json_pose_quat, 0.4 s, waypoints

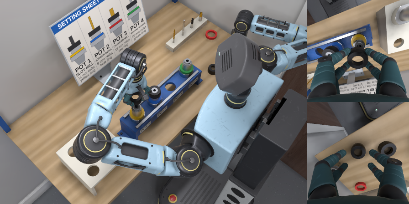R 238 -427 68, 0 0 -100, 54 84 0, 51, tips 19 -34 131, 19 34 131, -19 33 131, -19 -34 131. L 376 98 226, 1 0 -100, 39 92 0, 30, tips 19 23 130, 19 -23 131, -19 -23 131, -19 23 131. Base. Camera -91 585 1301, 32 -41 -86, -78 -62 0
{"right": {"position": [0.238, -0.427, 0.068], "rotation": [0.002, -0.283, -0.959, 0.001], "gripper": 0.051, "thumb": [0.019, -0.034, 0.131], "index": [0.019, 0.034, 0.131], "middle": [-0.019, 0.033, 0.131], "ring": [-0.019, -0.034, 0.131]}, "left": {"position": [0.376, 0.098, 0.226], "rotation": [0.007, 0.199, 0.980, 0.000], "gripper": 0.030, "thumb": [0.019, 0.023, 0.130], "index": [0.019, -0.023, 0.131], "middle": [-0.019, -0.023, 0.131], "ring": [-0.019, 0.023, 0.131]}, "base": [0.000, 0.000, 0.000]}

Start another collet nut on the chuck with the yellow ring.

{"right": {"position": [0.238, -0.427, 0.067], "rotation": [0.001, -0.281, -0.960, 0.003], "gripper": 0.052, "thumb": [0.018, -0.034, 0.131], "index": [0.019, 0.033, 0.131], "middle": [-0.019, 0.034, 0.131], "ring": [-0.019, -0.035, 0.131]}, "left": {"position": [0.365, 0.107, 0.193], "rotation": [0.001, 0.130, 0.991, 0.001], "gripper": 0.015, "thumb": [0.018, 0.013, 0.128], "index": [0.019, -0.008, 0.126], "middle": [-0.019, -0.007, 0.126], "ring": [-0.019, 0.007, 0.126]}}
